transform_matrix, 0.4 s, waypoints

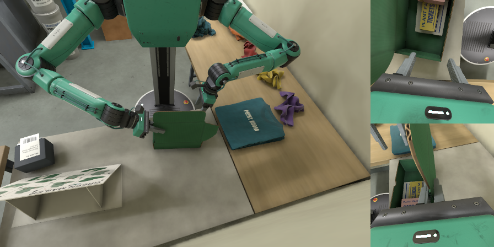R 578 -42 181, 9 85 -52, 99 -2 13, 8. L 471 143 165, 11 -28 -95, -99 5 -13, 71. Base. Camera 957 -41 863, -50 13 -85, 13 99 8
right matrix: -0.094 0.992 0.086 0.578 0.529 -0.024 0.848 -0.042 0.843 0.126 -0.523 0.181; gripper: 0.008
left matrix: -0.079 -0.991 0.110 0.471 -0.960 0.046 -0.277 0.143 0.269 -0.127 -0.955 0.165; gripper: 0.071
base: 0.000 0.000 0.000

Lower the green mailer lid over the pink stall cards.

right matrix: 0.028 0.999 0.027 0.593 0.532 -0.038 0.846 -0.043 0.846 -0.009 -0.533 0.180; gripper: 0.004
left matrix: -0.032 -0.999 -0.011 0.494 -0.999 0.032 -0.018 0.076 0.019 0.010 -1.000 0.127
